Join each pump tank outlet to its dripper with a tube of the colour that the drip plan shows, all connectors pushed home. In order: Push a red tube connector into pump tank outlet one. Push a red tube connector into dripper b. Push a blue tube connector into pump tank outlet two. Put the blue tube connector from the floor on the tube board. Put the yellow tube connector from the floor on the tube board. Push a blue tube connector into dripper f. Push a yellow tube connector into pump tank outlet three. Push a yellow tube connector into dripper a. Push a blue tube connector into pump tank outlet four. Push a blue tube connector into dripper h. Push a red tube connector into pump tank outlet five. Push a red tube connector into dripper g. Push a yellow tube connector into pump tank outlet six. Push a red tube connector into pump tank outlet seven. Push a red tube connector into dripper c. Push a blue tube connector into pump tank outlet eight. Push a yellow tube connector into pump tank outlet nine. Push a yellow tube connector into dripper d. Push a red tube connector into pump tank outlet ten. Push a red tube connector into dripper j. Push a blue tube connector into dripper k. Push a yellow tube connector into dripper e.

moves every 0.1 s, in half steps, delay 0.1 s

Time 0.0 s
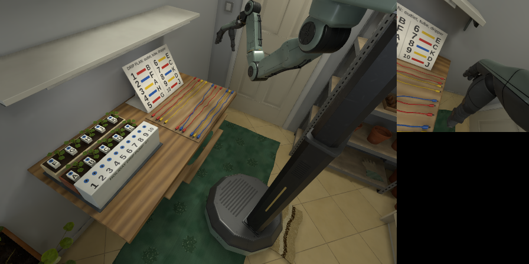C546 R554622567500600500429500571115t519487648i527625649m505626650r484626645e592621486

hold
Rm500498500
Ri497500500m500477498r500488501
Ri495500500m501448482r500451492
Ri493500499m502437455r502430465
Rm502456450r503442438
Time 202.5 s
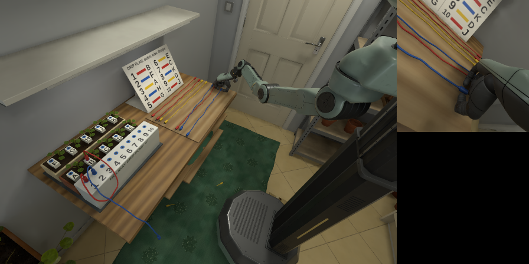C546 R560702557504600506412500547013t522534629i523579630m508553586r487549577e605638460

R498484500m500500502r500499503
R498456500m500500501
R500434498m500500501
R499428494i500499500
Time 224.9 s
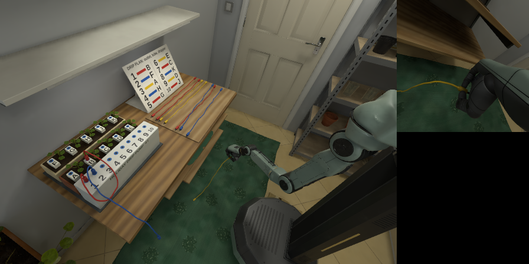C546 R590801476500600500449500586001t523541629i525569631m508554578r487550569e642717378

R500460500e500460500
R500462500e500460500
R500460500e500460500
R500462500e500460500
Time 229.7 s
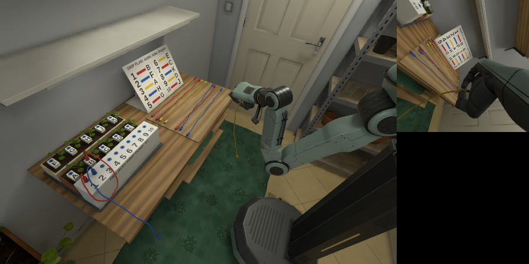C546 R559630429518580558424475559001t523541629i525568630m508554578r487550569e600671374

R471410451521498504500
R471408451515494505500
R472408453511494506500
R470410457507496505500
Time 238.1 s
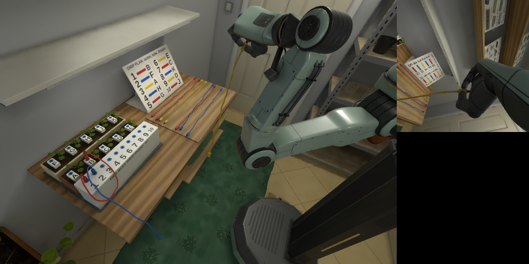C546 R540557398513568572423461550001t522541629i525568631m508554578r487550569e553612342

hold
hold
hold
hold
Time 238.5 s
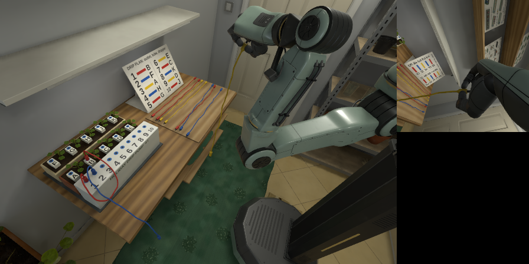C546 R540557398513568572423461550001t522541629i525568631m508554578r487550569e553612342

hold
hold
hold
hold
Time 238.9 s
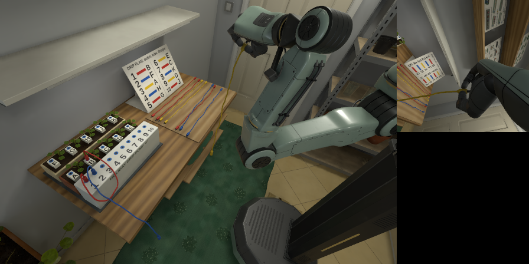C546 R540557398513568572423461550001t522541629i525568631m508554578r487550569e553612342

hold
hold
hold
hold
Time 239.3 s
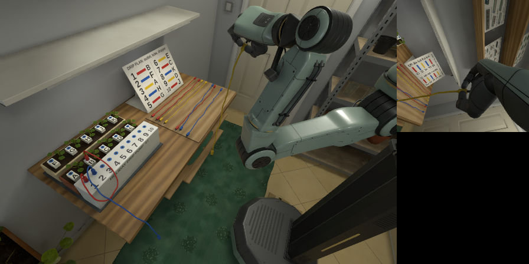C546 R540557398513568572423461550001t522541629i525568631m508554578r487550569e553612342

hold
hold
hold
hold
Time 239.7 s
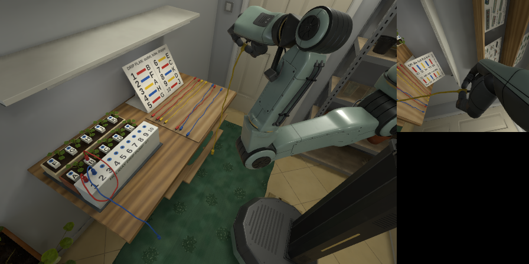C546 R540557398513568572423461550001t522541629i525568631m508554578r487550569e553612342

hold
B503500500
B511500500
B524500500
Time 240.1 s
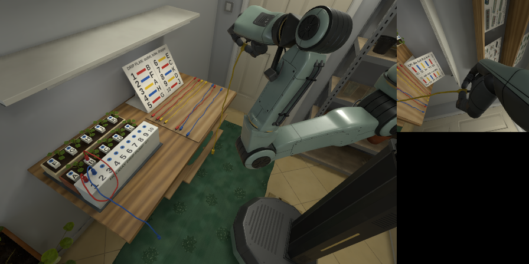C546 R539557398513568572423461550001t522541629i525568631m508554578r487550569e551612343

B536500500
B545500500
B551500500
B552500500
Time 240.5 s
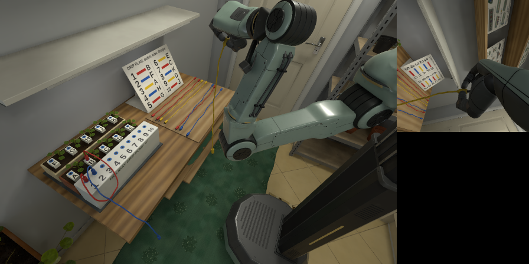C546 R521557408513568572423461550001t522541629i525568631m508554578r487550569e535612352

R502500500 B549500500
B543500500
B534500500
B521500500
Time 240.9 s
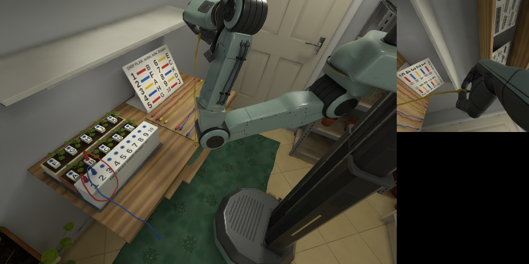C546 R503558417513568572423462551001t522541629i525568631m508554578r487550569e518612361

B509500500
hold
hold
hold
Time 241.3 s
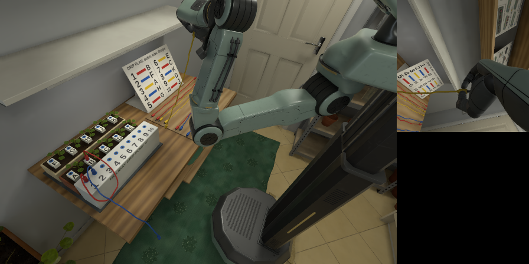C546 R503557417513568572423461551001t522541629i525568631m508554578r487550569e516612362

hold
hold
hold
hold
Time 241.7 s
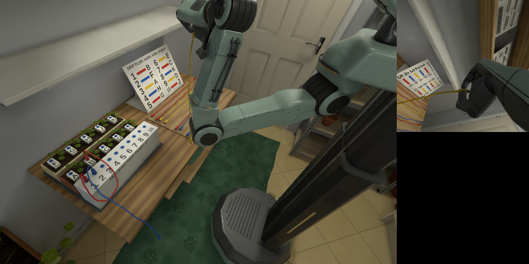C546 R502557418513568572423461551001t522541629i525568631m508554578r487550569e516612362

R490512492
R476528485
R475538487
R483540495
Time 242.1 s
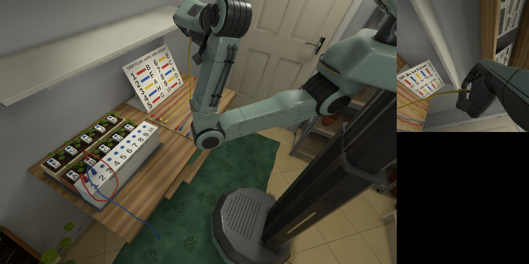C546 R498562415513568572423461550001t522541629i525568631m508554578r487550569e518618361

R502540520496500501500
R519540543494498501500
R526540554t501504498
R526538554496498499500
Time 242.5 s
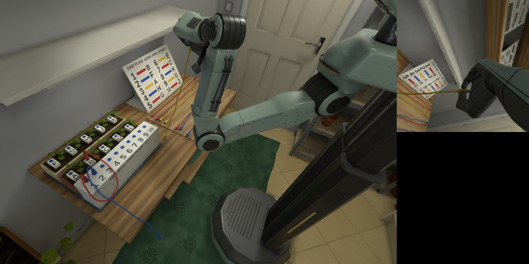C546 R501572423512570570423462551001t522541629i525568631m508554578r487550569e520626369

R527538551498500500500
R527538551
R530540553
R530542555502502502500
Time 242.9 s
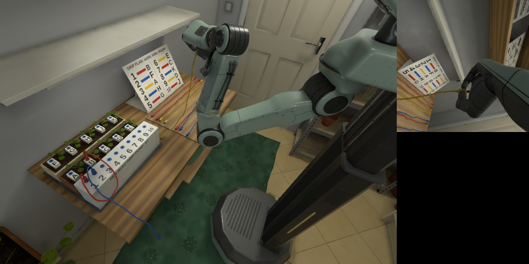C546 R507580435512570570423462551001t523541629i525568631m508554578r487550569e524634381

R530544555
R530546553500502502500
R530548553
R530550555498500502500
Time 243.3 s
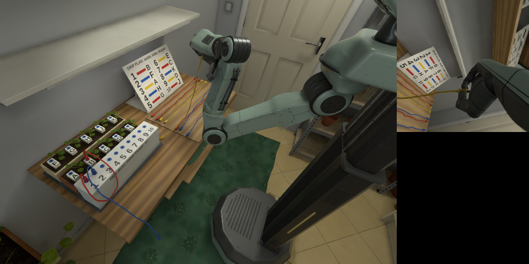C546 R514591447512570571424461552001t523541629i525568631m508554578r487550569e532645393

R530552557496500501500
R530554557496502499500
R530554557495502497500
R530554555493504495500
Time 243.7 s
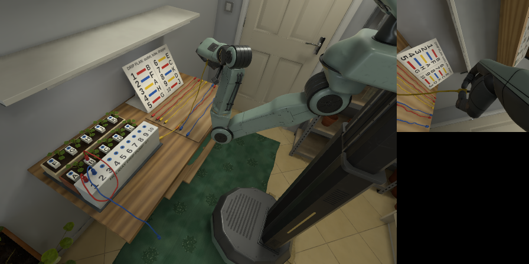C546 R521603459513572568424463553001t523541629i525568631m508554578r487550569e544656405

R530552555491504496500
R529552557491504496500
R529552557491504494500
R528554555489502494500
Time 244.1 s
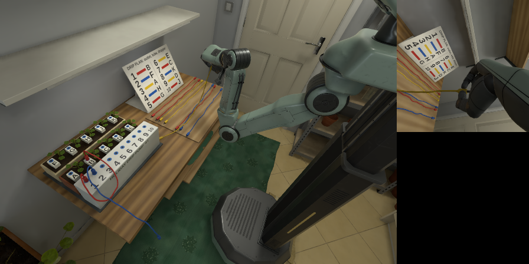C546 R528615472518576562425470558001t523541629i525568631m508554578r487550569e556662413

R528554555487504495500
R530550557486504493500
R527544551484496499500
R526540546481488508500
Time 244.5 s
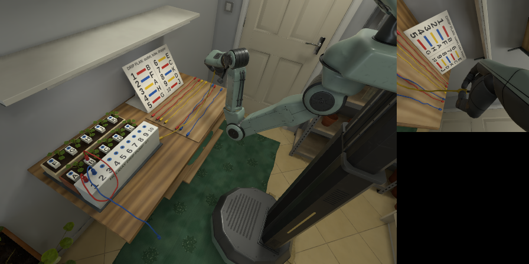C546 R534627484521582553424480562001t523541629i525568631m508554578r487550569e567665421

R525534540480482512500
R524530536481478516500
R525534540481482514500
R526540548479486507500
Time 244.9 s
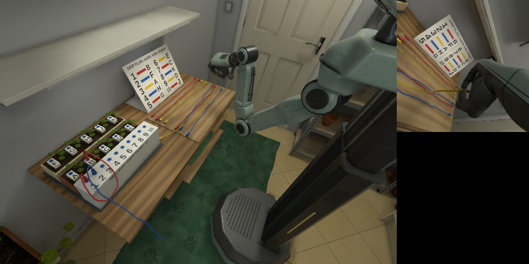C546 R539635492506591542418481554001t523541629i525568631m508554578r487550569e580667429

R528546553480490500500
R529552557481494498500
R531554559484496499500
R530552557488498501500
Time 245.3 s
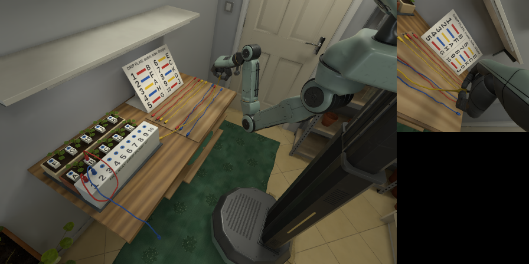C546 R545647504505596528415489551001t523541629i525568631m508554578r487550569e589666435

R530552557490498500500
R530552557490496500500
R530552557490496500500
R530552555492498500500
